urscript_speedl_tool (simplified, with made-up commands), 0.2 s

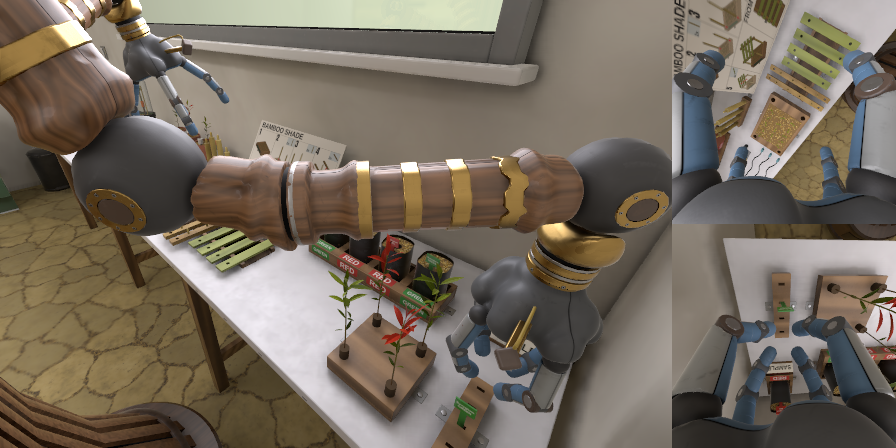R 227 391 267, -5 100 6, -5 -6 100, 40, tips 0 -30 179, 30 0 179, 0 30 179, -30 0 179. L -383 194 829, 24 95 22, 50 8 -86, 195, tips 0 110 179, 110 0 179, 0 -110 179, -110 0 179. Base. Camera 561, 1 53 85, 100 -2 0

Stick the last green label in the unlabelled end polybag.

right: speedl(in_tool([0.065, -0.041, 0.115, -0.02, 0.10, 0.01]), a=5)
right: rq_move(203)
right: set_thumb([0.000, 0.000, 0.000])
right: set_index([0.000, 0.000, 0.000])
right: set_middle([0.000, 0.000, 0.000])
right: set_ring([0.000, 0.000, 0.000])
left: speedl(in_tool([0.000, 0.000, 0.000, 0.00, 0.00, 0.00]), a=5)
left: rq_move(0)
left: set_thumb([0.000, 0.000, 0.000])
left: set_index([0.000, 0.000, 0.000])
left: set_middle([0.000, 0.000, 0.000])
left: set_ring([0.000, 0.000, 0.000])
set_base([0.000, 0.000, 0.00])
